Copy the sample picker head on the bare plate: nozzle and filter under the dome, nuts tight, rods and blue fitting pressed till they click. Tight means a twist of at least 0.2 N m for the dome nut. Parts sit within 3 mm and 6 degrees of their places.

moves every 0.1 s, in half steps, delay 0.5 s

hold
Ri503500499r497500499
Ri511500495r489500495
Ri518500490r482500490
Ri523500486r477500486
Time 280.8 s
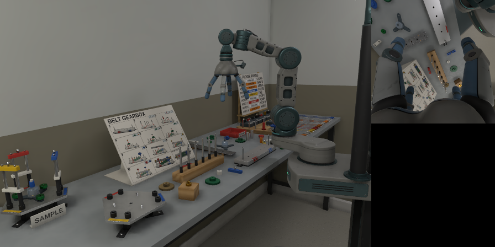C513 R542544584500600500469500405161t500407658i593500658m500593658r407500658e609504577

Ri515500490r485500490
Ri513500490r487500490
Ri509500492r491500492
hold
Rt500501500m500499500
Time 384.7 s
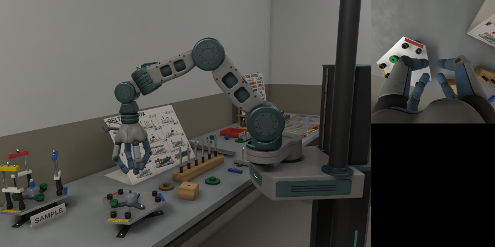C513 R450590490499600500589501546033t500474658i526500658m500526658r474500658e516498477

R550502600
R550502600
R550504600
R550504600
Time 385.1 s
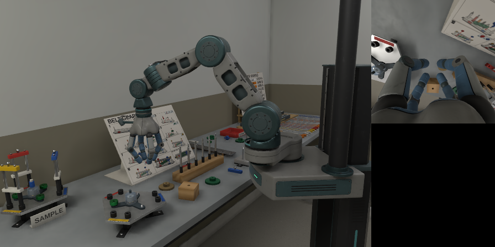C513 R459590512499600500589501546033t500474658i526500658m500526658r474500658e520495486

R550504602
R550502600e505510548
R550502600
R552504599
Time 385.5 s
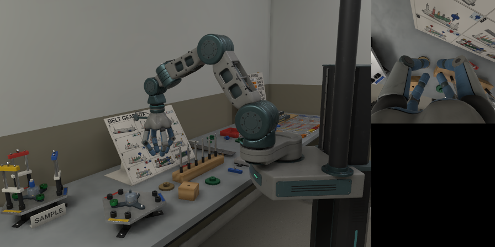C513 R469590533499600500589501546033t500474658i526500658m500526658r474500658e522494495

R550504602
R550504602
R550504600
R552504599
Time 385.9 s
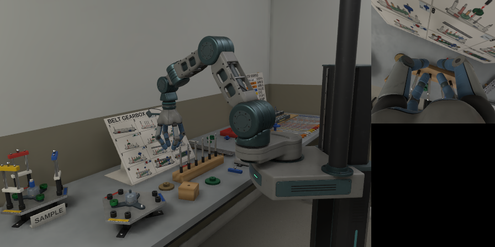C513 R480591555500600500589500546033t500474658i526500658m500526658r474500658e523495506

R550504600
R550504600
R550504600
R550504600e511530571
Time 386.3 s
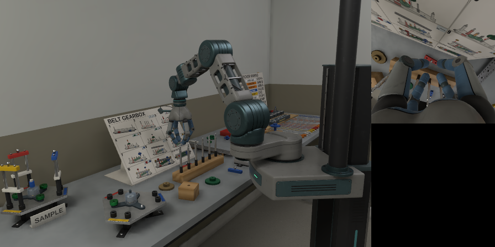C513 R491592576500600500589500546033t500474658i526500658m500526658r474500658e524498519

R552504599
R550502600
R548502602
R544504604
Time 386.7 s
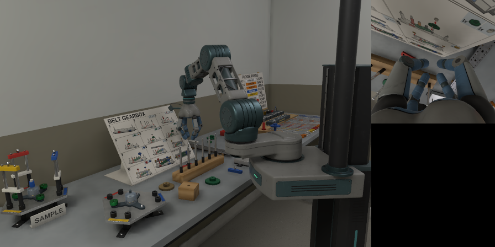C513 R501593598500600499589500546033t500474658i526500658m500526658r474500658e525502535

R540504605
R536504606
R535504606
R535502606
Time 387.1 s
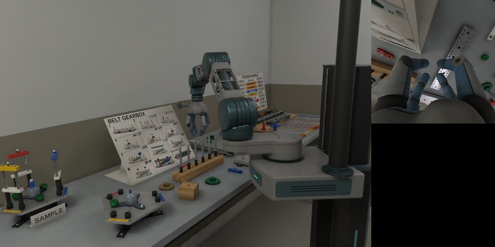C513 R511593619500600499589500546033t500474658i526500658m500526658r474500658e528509552

R534502602
R531502594
R523502571
R516502548
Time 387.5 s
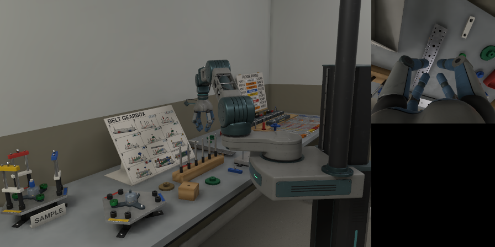C513 R519594642500600499589500546033t500474658i526500658m500526658r474500658e532517572

R508500523
hold
R498500500
hold
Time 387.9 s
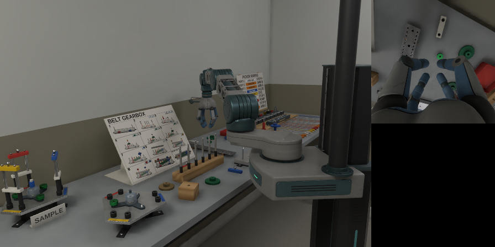C513 R526594661500600499589500546033t500474658i526500658m500526658r474500658e539527590

R500502500t500497500i504500500m500504500r497500500
R500512500
R500528498
R500554498e493524497
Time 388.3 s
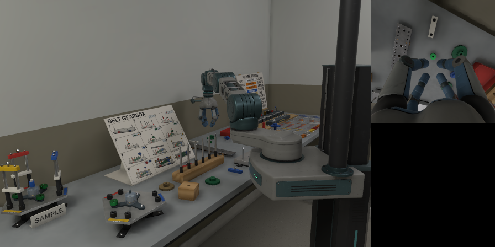C513 R527594664500600500589500546033t500474658i526500658m500526658r474500658e540529593

R500572500e494534499
R500580500e496534501
R502574500e497534505
R502560500
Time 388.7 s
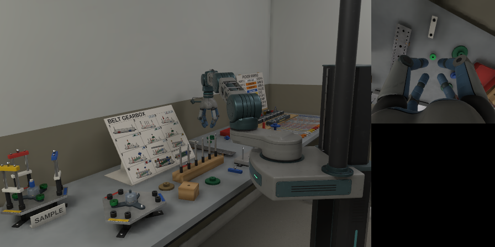C513 R527597664500600500589500546039t500471658i529500658m500529658r471500658e540530593

R500544500
R500528500
R500516500
hold
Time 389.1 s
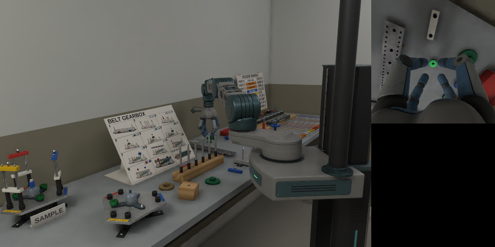C513 R527613664500600500589500546040t500471658i530500658m500530658r471500658e539538594

hold
hold
Rt500506500i495500500m500494500r506500500
hold
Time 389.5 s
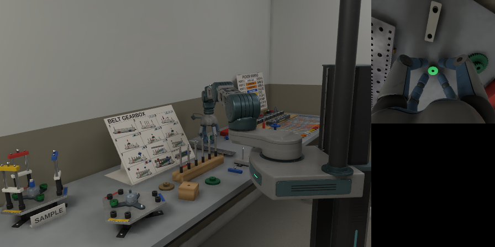C513 R527620664500600500589500546040t500471658i530500658m500530658r471500658e539541594

Rt500506500i495500500m500494500r506500500
Rt500506500i495500500m500494500r506500500
Rt500506500i495500500m500494500r506500500
Rt500506500i495500500m500494500r506500500
Rt500501499i495500500m500499499r501500499
Rt500505498i496500498m500494497r506500497
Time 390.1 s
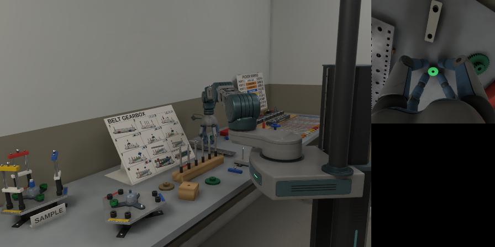C513 R527620664500600500589500546030t500476658i526500658m500525658r476500658e539541594

Rt500508496i490500495m500488494r512500494
Rt500512494i485500492m500483492r517500492
R500496500t500512494i485500492m500482491r517500491
R500488500m500483492r517500492
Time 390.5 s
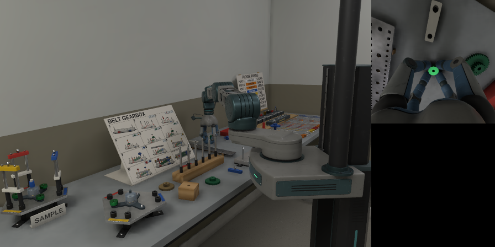C513 R527620664500600500589500546022t500480659i522500658m500522659r480500659e539541594

R500468500t500511495
R500442500
R498416498
R497402494
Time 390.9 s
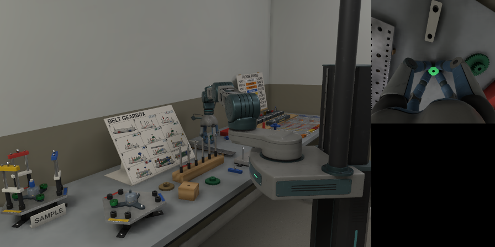C513 R527620664500600500589500546020t500481658i520500657m500521658r481500658e539541594

R493408479
R483426456
R471448430e470452434
R464468410
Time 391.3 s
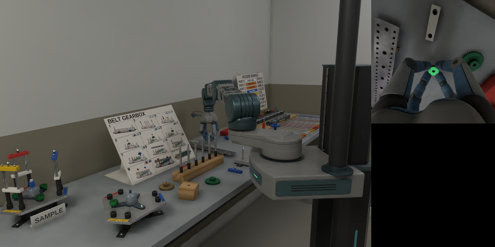C513 R527611664500600500589500546020t500481658i520500657m500521658r481500658e539535593

R460480399500498498500
R459482393
R457484393498498498500
R458486395498498498500
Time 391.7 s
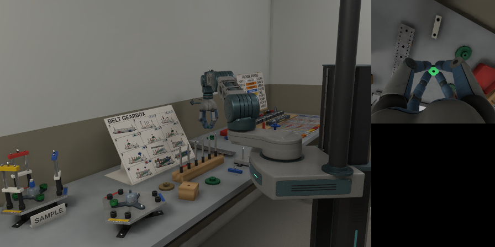C513 R524594658499600500589500546020t500481658i520500657m500521658r481500658e536524584

R458490395
R457494393498498500500
R456498396498498500500
R454502398
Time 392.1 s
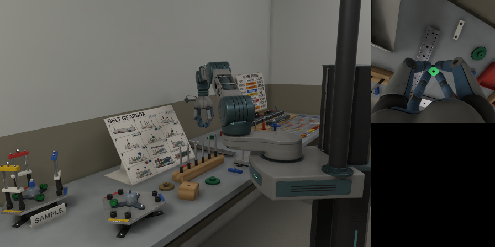C513 R516589636500600501588500547020t500481658i520500657m500521658r481500658e530513563

R454504396500498498500
R454504396500496498500e490482419
R454502396e492488422
R454502396498498500500
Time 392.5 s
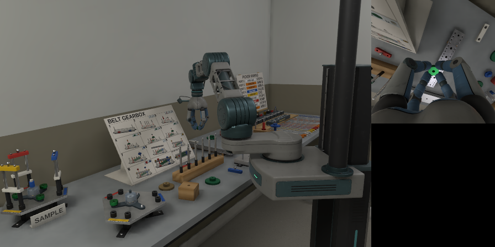C513 R507587614499600500587500548020t500481658i520500657m500521658r481500658e526504544

R454502398
R454504398500498500500
R454504396
R454502396498498500500
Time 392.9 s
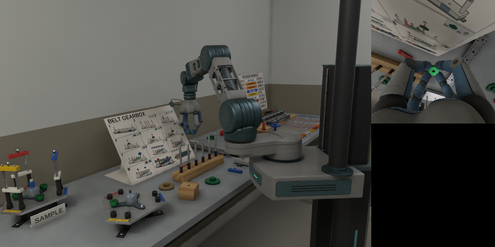C513 R497588592500600501587500550020t500481658i520500657m500521658r481500658e525500526

R454502398498496500500
R454504398
R454504396
R454504396500498500500
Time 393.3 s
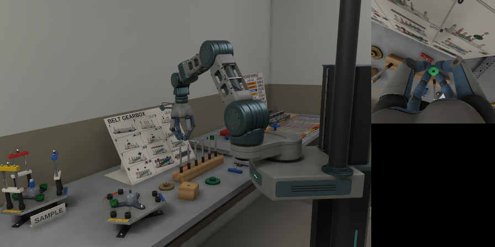C513 R487589570500600501586500551020t500481658i520500657m500521658r481500658e524496511

R454502396
R454502396498498500500
R456504396498496500500
R460506395
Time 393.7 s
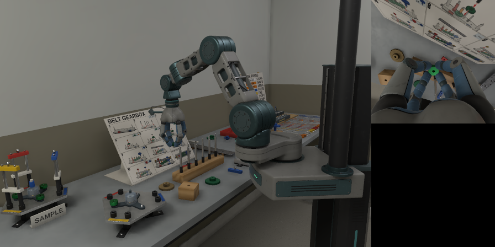C513 R478590547500600500585500553020t500481658i520500657m500521658r481500658e524494500

R464506394500498500500t500510495i486501493m499483491r517501491e497510452
R467506392500498500500
R469506391
R469508393500498500500
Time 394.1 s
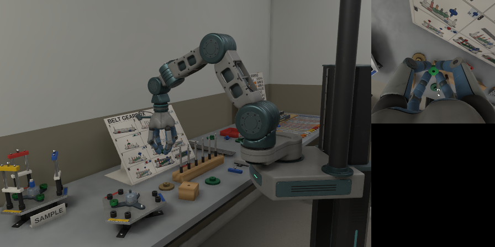C513 R468590525500600500584500554020t500481658i520500657m500521658r481500658e523494489

R469508393
R469508391498498502500
R473516403498496502500
R479528426
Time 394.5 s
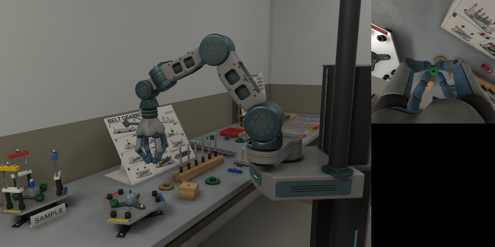C513 R461592502500600500583500555020t500481658i520500657m500520657r481500658e522496479

R487534453
R493534479i486501493m499483492r517501491
R497524494i486501493m499483492r517501491
R500510500i486501493m499483492r517501491
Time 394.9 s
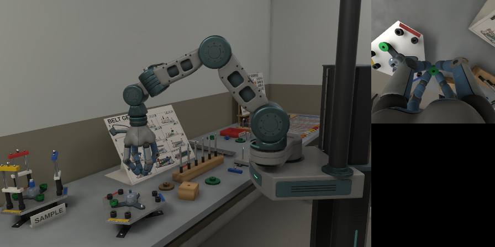C513 R454593479500600500583500556020t500481658i520500657m500520657r481500658e519498471

Ri486501493m499483492r517501491
Ri486501493m499483492r517501491
Ri486501493m499483492r517501491
R500502500i486501493m499483492r517501491
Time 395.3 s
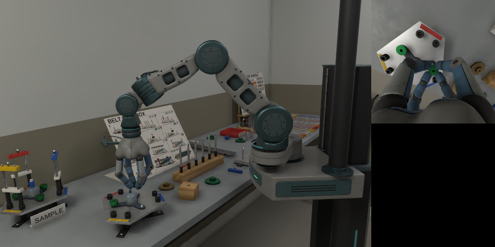C513 R452600471500600500582500557020t500481658i520500657m500520658r481500658e515501468

R502506500i486501493m499483492r517501492
R502510500i486501493m499483492r517501492
R502514500i486501493m499483492r517501492
R500514500i486501493m499483491r517501491
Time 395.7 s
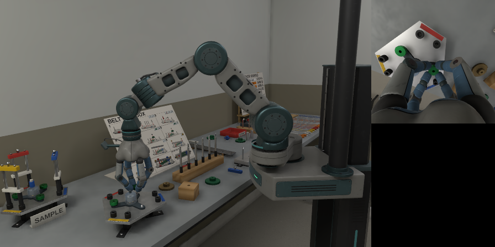C513 R452601471500600500582500557020t500481657i520500657m500520658r481500658e515501468

R500508500i486501493m499483492r517501491
R500504500i486501493m499483492r517501491
Ri486501493m499483492r517501491
Ri486501493m499483492r517501492
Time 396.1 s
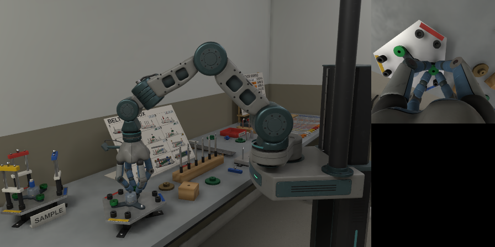C513 R452603471500600500582500557020t500481657i520500657m500520658r481500658e515502468

Ri485501493m499483492r517501492
Ri485501493m499483492r517501492
Rt500505498i493501497m499491496r509501496
Rt500501500i501500500m500501500r500500499
Rt500498500i502500500m500502500r498500500
Rt500496500i504500500m500504500r496500500
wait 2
Rt500499500i499500500m500500499r498500500
R500498500i499500500m500499500
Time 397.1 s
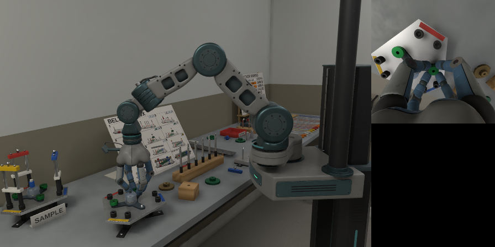C513 R452604470500600500582500557023t500480658i522500657m500522658r480500658e514502468

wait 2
R500494502
R500488502
R500484502
R498482500
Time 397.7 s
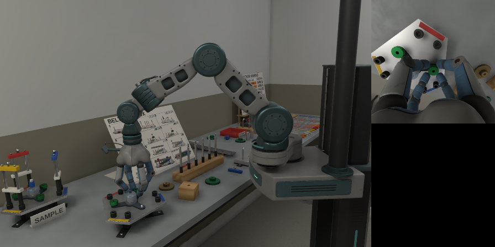C513 R452604470500600500582500557029t500476658i524500657m500524658r476500658e514502468

R498486500
hold
hold
hold
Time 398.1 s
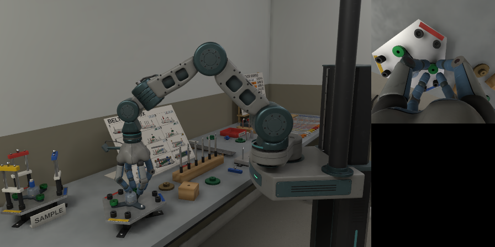C513 R452602471500600500582500557028t500476658i524500657m500524658r476500658e515501468

R500500500500452498500t500505500i495500500m500495500r506500500e500504498
R500500500500402498500
R502500500500382500500
R500500502500380500500t500504498i495500498m500494497r506500497
R500500502500380500500t500501500i499500500m500499500r501500500
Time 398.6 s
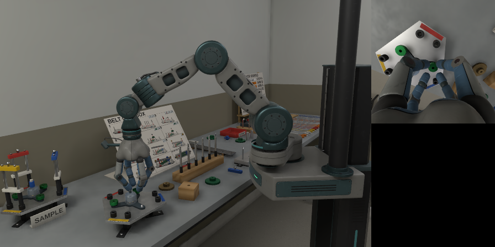C513 R452600471500600500582500557028t500476658i524500657m500524658r476500658e516501468

R500500500500380500500
R500500500500380500500e500496502
R500502500500388500500r499500500
R500510500500428500500
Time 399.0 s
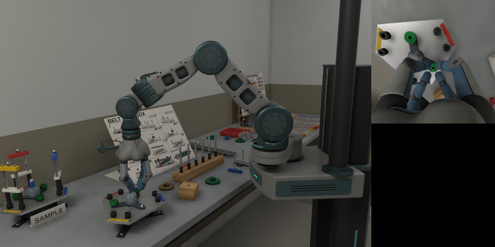C513 R452600471500600500529500596019t500481658i519500657m500519658r481500658e515500469

R500518500
R500514500
Rt500499500
hold
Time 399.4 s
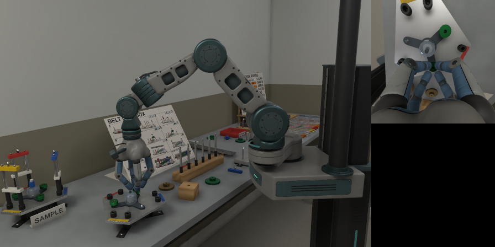C513 R452600471500600500445500583018t500482658i519500657m500518658r482500658e515499469

Rt500499500
Rt500505498i493500497m500492496r507500497
Ri492500497m500491496r508500497
R500508500500508498500i493500497
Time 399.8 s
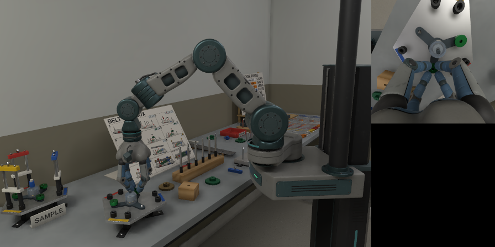C513 R452602471499600500428499569018t500482658i519500657m500519658r481500657e514500469

R500508500500548498500m500494497
R500510500500590500500t500504498i495500497m500495498r506500497
R500510500500612500500t500504499i496500498m500495498r504500498
R500510500500616500500t500504498i495500497m500494497r506500497e503512493
R500510500500616500500i493500497m500493497r507500497
R500510500500616500500t500504498i492500496m500492496r508500496
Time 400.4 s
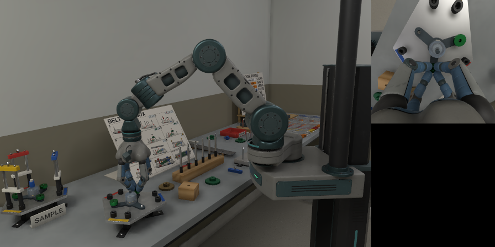C513 R452602471500600500438500578009t500485656i513500655m500513655r487500655e514500469

R500510500500616500500t500505497m500490495r509500495
R500510500500618500500t500506497i490500495m500489494r510500494
R500510500500618500500t500507497i489500494m500488494r512500494
R500510500500608500500i488500493m500487493r513500493
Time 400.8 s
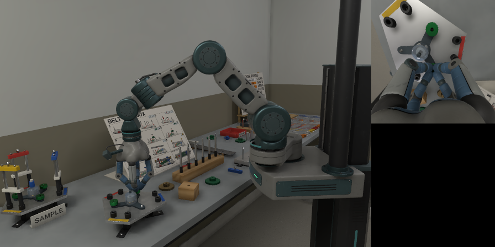C513 R452602471500600500515500599007t500486655i513500655m500513655r487500655e514501469

R500510500500570500500t500508496i487500493m500486492r514500492
Rt500509495i486500492m500485491r515500491
Rt500510495i484500491m500484491r516500491
R500510500502502498500t500510494i483500490m500483490r517500490
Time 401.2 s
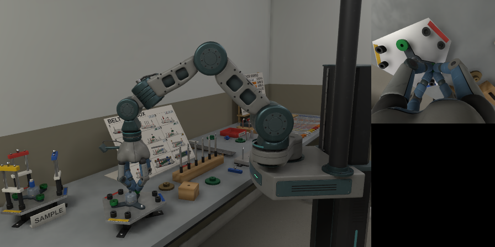C513 R452602471500600500583500555007t500486655i513500655m500513655r487500655e515502468

Rt500511494i482500490m500482489r518500489
Rt500512493i481500488m500481488r519500488
Rm500480488
R500502500t500508496i486500492m500486492r514500492
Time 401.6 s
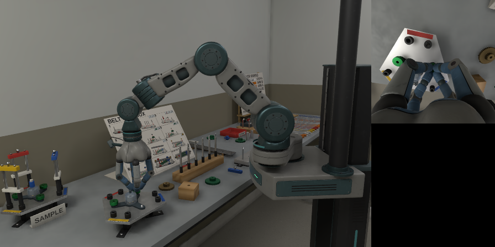C513 R452602471499600500596501528007t500486655i513500655m500513655r487500655e515502468

R500494500500494500500t500501500i497500499m500497499r503500499
R500492500500454500500t500496502i505500502m500505502r496500502e504498499
R500490500498412500500t500495503i506500503m500506503r494500503e502500502
R500494500500390500500t500495502i506500503m500507503
R500498502500386500500m500503501r497500501
